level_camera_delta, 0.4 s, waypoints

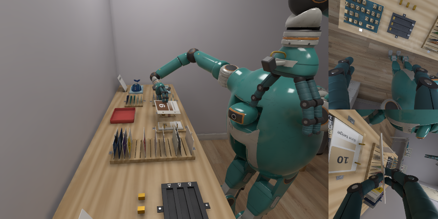R 3 401 1051, 28 45 -85, 33 -88 -35, 0, tips 0 -7 145, 12 7 146, -12 7 146. L 266 174 381, 0 100 0, -34 0 94, 126, tips 0 75 145, 12 -74 147, -12 -74 147. Base. Camera 580, 0 40 92, 100 0 0

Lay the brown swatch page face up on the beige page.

R525573544478533471500t500514492i500489495m500489495 L500500500500500500500 B500500500
